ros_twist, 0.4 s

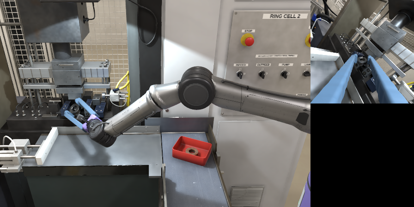R 1196 404 121, 96 -23 -18, -9 -80 59, 57. Camera 13 1018 833, 61 -63 -47, -72 -69 0

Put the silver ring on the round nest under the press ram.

twist: {linear: {x: -0.001, y: -0.004, z: 0.003}, angular: {x: 0.01, y: 0.03, z: -0.02}}
gripper: {position: 0.072}
